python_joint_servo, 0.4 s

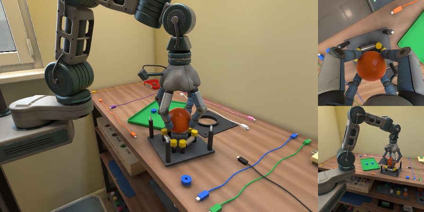R joints 39 14 13 102 0 64 -69, 413 -398 97, 0 0 -100, 96 29 0, 70, tips 0 -44 157, 45 0 157, 0 45 157, -44 0 157. Torso joints 572. Base. Camera 95 -787 345, 50 78 -38, 83 -55 -3
arm.servo_j([0.676, 0.247, 0.235, 1.786, -0.004, 1.122, -1.209])
arm.gripper.move(0.070)
arm.move_thumb(0.000, -0.044, 0.157)
arm.move_index(0.045, 0.000, 0.157)
arm.move_middle(0.000, 0.045, 0.157)
arm.move_ring(-0.044, 0.000, 0.157)
torso.move(0.572)
base.move(0.000, 0.000, 0.000)

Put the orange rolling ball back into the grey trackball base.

arm.servo_j([0.674, 0.247, 0.252, 1.810, -0.002, 1.081, -1.211])
arm.gripper.move(0.055)
arm.move_thumb(0.000, -0.031, 0.153)
arm.move_index(0.025, 0.000, 0.151)
arm.move_middle(0.000, 0.024, 0.150)
arm.move_ring(-0.024, 0.000, 0.151)
